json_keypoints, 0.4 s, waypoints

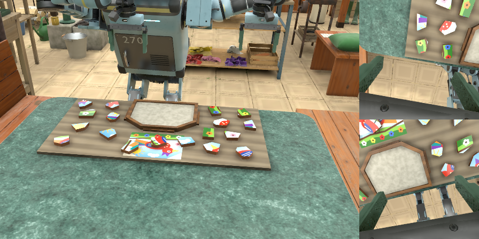R 432 20 308, 0 0 -100, 0 -100 0, 110. L 351 482 316, 0 0 -100, 0 -100 0, 110. Base. Camera 1607 376 716, -86 -12 -50, -15 99 2
{"right": {"points": [432.0, 19.7, 427.5, 432.0, 85.0, 307.7, 431.9, -45.0, 307.4]}, "left": {"points": [351.1, 482.1, 435.7, 351.0, 417.4, 315.5, 351.0, 547.4, 315.9]}, "base": [0.0, 0.0, 0.000]}

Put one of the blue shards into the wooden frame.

{"right": {"points": [431.4, 22.5, 427.6, 431.4, 87.5, 307.6, 431.4, -42.5, 307.6]}, "left": {"points": [350.5, 484.9, 434.8, 350.6, 419.9, 314.7, 350.6, 549.9, 314.8]}, "base": [-5.2, 52.6, 0.025]}
